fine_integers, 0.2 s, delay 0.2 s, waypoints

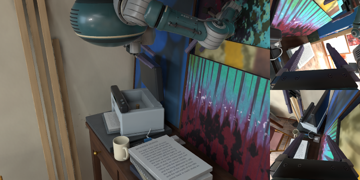R 369 -42 521, -18 64 -75, 98 16 -10, 80. L 231 91 465, 34 -83 -44, -22 -53 82, 80. Camera -378 -947 796, 41 83 -37, 89 -45 -3
36862,-4162,52141,-16468,-18638,-5090,8000,23055,9121,46476,20675,-267,5050,8000

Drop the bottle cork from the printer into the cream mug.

36875,-4163,52098,-16472,-18636,-5097,8000,22031,15458,39475,22618,3433,6110,8000
